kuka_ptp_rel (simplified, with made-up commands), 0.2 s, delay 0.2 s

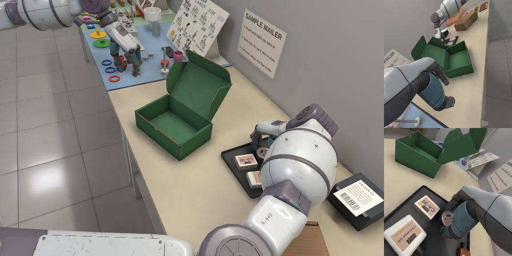R joints 118 47 -81 63 115 -69 -64, 910 -338 28, 6 -1 -100, 29 96 0, 48, tips 22 23 153, 29 92 155, 6 92 154. L joints 121 58 -74 103 104 -68 -24, 743 203 152, 0 0 -100, -39 92 0, 23, tips 21 -28 153, 22 -88 155, 9 -54 92. Torso joints 273. Base. Camera 285 -591 690, 53 51 -68, 73 -68 6

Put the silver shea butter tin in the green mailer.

R: PTP_REL {A1 0.24, A2 0.09, A3 0.12, A4 0.18, A5 -0.08, A6 -0.25, A7 0.26}
R: GRIP(30.9)
L: GRIP(23.4)
